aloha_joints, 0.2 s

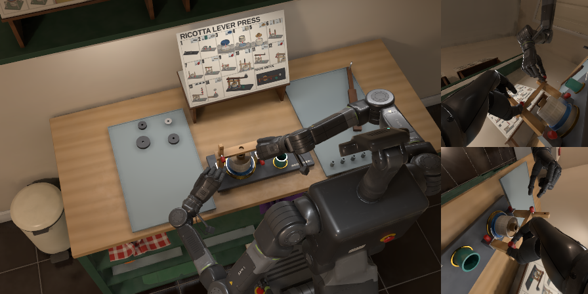R joints 73 13 -93 111 35 -68 5, 393 96 161, 56 -18 -81, 6 98 -18, 2, tips 15 34 124, 16 59 125, 7 45 63, -10 43 56, -22 42 51. L joints -18 34 15 97 143 -68 -121, 359 282 167, 67 -65 -36, 2 50 -87, 16, tips 15 -25 124, 15 -69 126, 7 -44 74, -10 -40 66, -22 -39 59. Torso joints 368. Base. Camera -404 583 1708, 48 -19 -86, -35 -94 1
[-0.308, 0.596, 0.263, 1.688, 2.497, -1.185, -2.110, 0.16, 0.015, -0.025, 0.124, 0.015, -0.069, 0.126, 0.007, -0.044, 0.074, -0.010, -0.040, 0.066, -0.022, -0.039, 0.059, 1.276, 0.219, -1.627, 1.946, 0.619, -1.192, 0.092, 0.03, 0.015, 0.034, 0.124, 0.016, 0.059, 0.125, 0.007, 0.045, 0.063, -0.010, 0.043, 0.056, -0.022, 0.042, 0.051, 0.368, 0.000, 0.000, 0.000]

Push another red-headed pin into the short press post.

[-0.308, 0.596, 0.263, 1.688, 2.497, -1.185, -2.110, 0.16, 0.015, -0.025, 0.124, 0.015, -0.069, 0.125, 0.006, -0.043, 0.074, -0.010, -0.041, 0.065, -0.021, -0.039, 0.059, 1.278, 0.221, -1.624, 1.931, 0.627, -1.179, 0.079, 0.00, 0.019, 0.060, 0.113, 0.021, 0.035, 0.114, 0.006, 0.044, 0.063, -0.010, 0.043, 0.056, -0.022, 0.042, 0.051, 0.368, 0.000, 0.000, 0.000]
